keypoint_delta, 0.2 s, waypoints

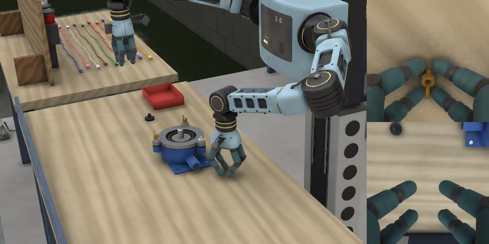R -226 634 1849, 0 100 0, 35 0 -94, 22, tips 19 -19 131, 19 19 131, -19 19 131, -19 -19 131. L 72 886 1548, -1 100 0, -90 -1 43, 8, tips 19 13 130, 19 -11 130, -19 -12 130, -19 12 130. Base. Camera 907, -3 42 90, 100 6 0

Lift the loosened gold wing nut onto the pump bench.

R475508542502499495498499504t500500500i500500500m500500500r500500500 L499479500492500507510500495t500504501i500493501m500492500r500508501
